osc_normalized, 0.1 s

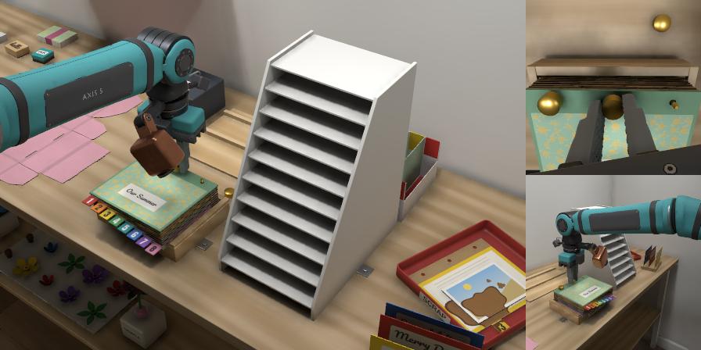R 832 -83 99, 0 0 -100, 7 -100 0, 20. Base. Camera -3 -709 884, 69 37 -62, 45 -89 -2

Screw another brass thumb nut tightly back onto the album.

[0.000, 0.000, 0.000, 0.002, 0.003, 0.325, 0.46, 0.000, 0.000, 0.000]
